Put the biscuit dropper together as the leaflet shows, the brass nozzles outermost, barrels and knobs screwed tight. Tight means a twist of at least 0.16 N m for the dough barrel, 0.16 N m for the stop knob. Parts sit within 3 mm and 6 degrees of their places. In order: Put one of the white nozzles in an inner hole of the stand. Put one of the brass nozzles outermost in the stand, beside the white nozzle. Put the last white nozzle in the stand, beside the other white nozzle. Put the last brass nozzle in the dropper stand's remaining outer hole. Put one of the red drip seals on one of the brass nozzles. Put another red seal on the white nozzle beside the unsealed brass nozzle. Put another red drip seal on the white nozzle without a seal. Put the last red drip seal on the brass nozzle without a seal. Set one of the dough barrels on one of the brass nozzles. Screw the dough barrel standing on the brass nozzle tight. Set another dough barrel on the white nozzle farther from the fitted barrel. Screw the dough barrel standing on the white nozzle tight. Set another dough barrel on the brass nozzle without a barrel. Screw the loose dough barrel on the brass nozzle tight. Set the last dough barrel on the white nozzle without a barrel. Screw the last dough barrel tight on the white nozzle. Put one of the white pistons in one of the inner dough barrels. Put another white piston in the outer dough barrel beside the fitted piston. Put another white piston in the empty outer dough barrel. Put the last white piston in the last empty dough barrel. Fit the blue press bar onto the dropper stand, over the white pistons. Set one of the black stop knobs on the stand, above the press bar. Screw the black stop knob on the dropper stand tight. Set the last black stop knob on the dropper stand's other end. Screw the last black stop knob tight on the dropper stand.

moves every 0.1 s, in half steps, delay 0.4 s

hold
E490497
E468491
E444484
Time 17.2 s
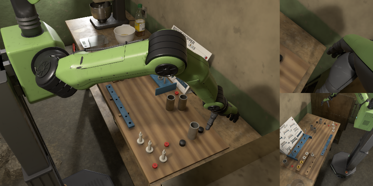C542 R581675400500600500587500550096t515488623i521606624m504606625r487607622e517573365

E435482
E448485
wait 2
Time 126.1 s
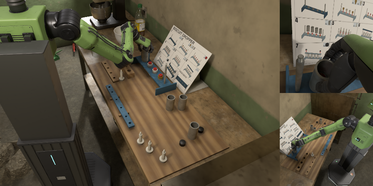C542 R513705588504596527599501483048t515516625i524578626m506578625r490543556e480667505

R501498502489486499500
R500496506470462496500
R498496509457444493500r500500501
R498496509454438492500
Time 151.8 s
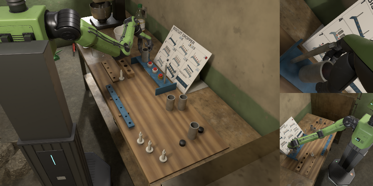C542 R512706589513594468577511563045t515517624i523578625m506577625r490541566e476664515

R505498495533606514500t502514498i499492499m499492498r500500497
R504498491531608508500t501519496i499491498m499490497
R501498489530608504500r500500497
R499498490525610501500t500508498i500496499m500495499r500500499
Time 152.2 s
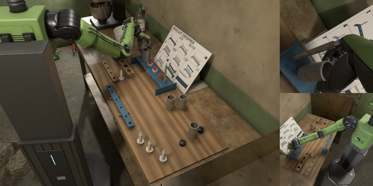C542 R512706589507595470584510553043t515519624i524577625m507577625r490541566e476663516

R497500490517612502500t499499500i500501500m501500500r500500502
R495500495511588501500t499498500i500502500m500502501
R495498497504542501500t499498500i499503500m500503500
R498498499498486501500t500496500i499504500m500504500
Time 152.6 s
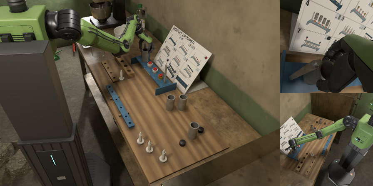C542 R512706589487599498597513480039t516521624i524575625m506576624r490541563e475660522

R501498502494432500500t500496500
R501500504487400497500i500502500
R499500504479390499500t500497500
R498500509472390497500r500500501
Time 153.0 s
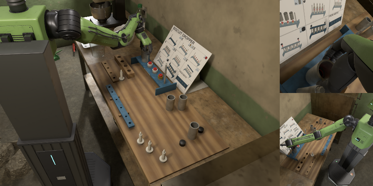C542 R512706588490599514570517431045t515518624i524578625m506579625r490541564e472655529

R496500509469392494500t500498500
R494502508466394491500t500505500i500495500m500496500r500500501
R491502506467394484500
R491502505475418484500m500496500
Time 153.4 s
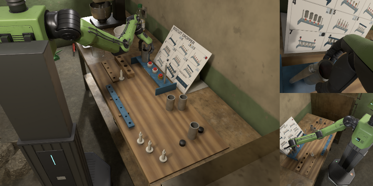C542 R512706588488599493599512493052t515514624i523581625m507581625r490541565e475661520

R494500502487460491500t500504500i500500501m500496500
Rt500499500m500500501
Rt500505500i500497500m500498500
Rt500513498i500493499m499495499r500500497
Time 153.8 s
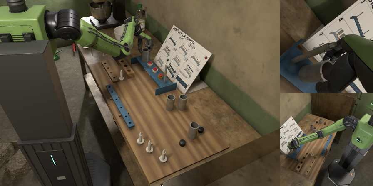C542 R512706589513594468577511563045t515518624i523578625m507578625r490541566e476664515

R501500498507524504500t501519496i499490498m499491497
R505500496520566513500r500500497
R507498496529596517500t502519496i499489498m500489497r500500497
R506498492532604512500t502518496m500489498
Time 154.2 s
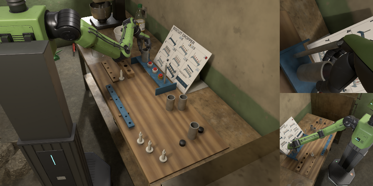C542 R512706589518592467571511569043t515519624i523577626m507577625r490541566e476664515

R504498491531606508500r500500497
R501500489530608504500r500501497
R499500490525610501500t500509498i499495499m500495499r500500499
R498500492517612502500t499500500i500501500m500501500r500500502
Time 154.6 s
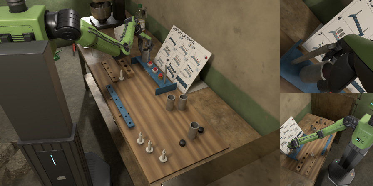C542 R512706589495598479596511528039t514522624i524575625m506576624r490541561e475661520

R495500497509588502500t498499500i500502500m500502500
R496500499504544501500t498498500i500503500m500503500
R498500499500486500500t499497500i499503500m500503500
R500498500494432500500t500494500i499504500m500505500r500499501
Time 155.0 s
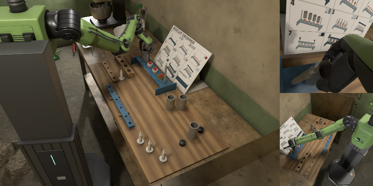C542 R512706589487599505591514462039t516521624i524575625m506575624r490541558e474659524

R501498504485398500500i500504500r500499503
R502500506479390499500t501496500i500501500m500500501r500500504
R498500509472392497500m500499501
R494500510469392494500r500500502
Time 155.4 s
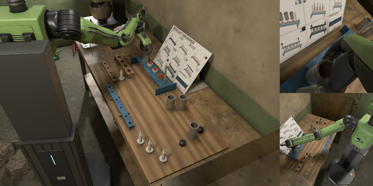C542 R512706588489599511578516439047t514517624i524580625m506580624r490541561e473657527

R494502508468394490500t500505500i500495500m500495500r500500502
R491502505467394484500r500500501
R493502504475418484500i500495500m500495500
R495502504487460491500t500504500i500499500m500495500
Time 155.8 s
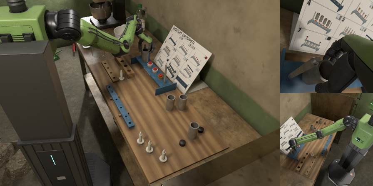C542 R512706588489599488599511503054t515513624i524582625m506582625r490541565e475661521

R498500501503514503500t500504500i500501500
R502500499520566513500t500501500i500499500m500499500
R505500496529596517500t501508498i500494499m500495498r500500498
R505498495532606512500t502515497i499491499m500491497r500500497
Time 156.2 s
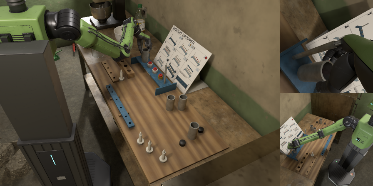C542 R512706588516593467574511566045t515517624i524578625m506577625r490540566e476664515

R504498491531606508500t502518496i499491499m500489497r500500497
R501498489530608502500t501518496i499490499m500488497r500500497
R499498490525610501500t500509498i500495499m500494499r500500499
R498500492517612502500t499500500i500501500m500500501r500500502
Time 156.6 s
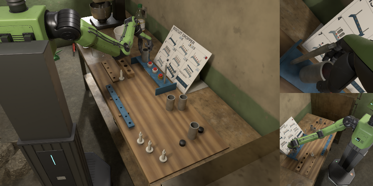C542 R512706589498597475592511537041t515520624i524576625m506576626r490540566e475662518

R495500495511588501500t499499500i500502500m500502501
R495498497504544501500t499498500i500504500m500504500
R498498499498486501500t499497500i499504500m500504500
R501498502494432500500t500495500i499504500m500504500
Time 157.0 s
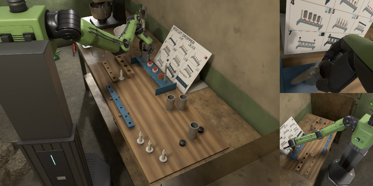C542 R513706589487599505591514462039t516520624i524575625m506575625r490541562e474659524

R503500503487398499500t500495500m500502500r500500501
R502500506479390499500i500501500
R498500509472392497500r500500501
R494500510469392494500t500499500r500500501
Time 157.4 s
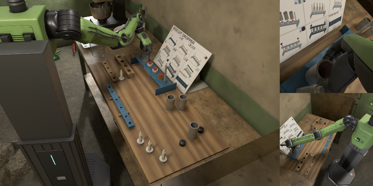C542 R512706588489599513573517434046t515518624i524579625m506579625r490541564e472655529

R492502508468392490500t500505500i500495500m500495500
R491502506467394484500
R493502504475418484500i500495500m500495500
R494500502487460491500t500504500i500499500m500495500
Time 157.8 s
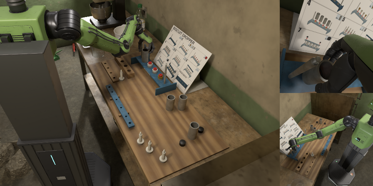C542 R512706588489599489599511502053t515513624i523581625m506581625r490540565e475661521

R496500501m500500499
Rt500502500i500498500m500498499
Rt500509498i500494499m500495498r500500498
R499500498505518505500t501519496i499490498m500490498r500500497
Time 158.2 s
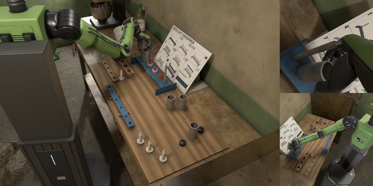C542 R512706589518593467572511569044t515518624i524577625m506577626r490540566e476665514

R501500498513546511500t503529492i499485497m499485496r500500497
R503498497520568513500r500500497
R505498495522576513500t505530491i498484497m499483495r500500497
R504498493523576508500t507530491i498485497r500500497
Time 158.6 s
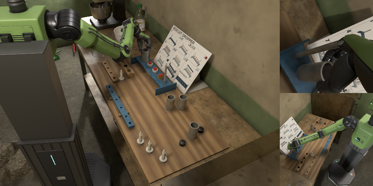C542 R512706589518593467571511570042t515519624i524576625m506576625r490541565e476665515

R502498491522578506500t508529491r500500497
R502498491522580504500t509528492i498486497m500484496r500501497
R500500492521580502500t510525493i497487497m500485496
R498500492515564502500t514524494i496488498m500486497r500501498
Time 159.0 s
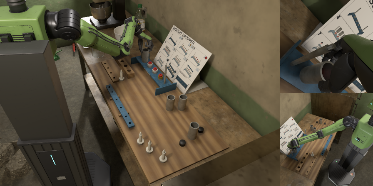C542 R512706589496598478595511530038t511521624i524574625m506575625r490541561e475662519

R497498497506534500500t516522495i497489498m499487497r500501498
Rt519520495i497490498m499488497
Rt519518496m500491498r500501499
Rt518516497i496490498m500492498
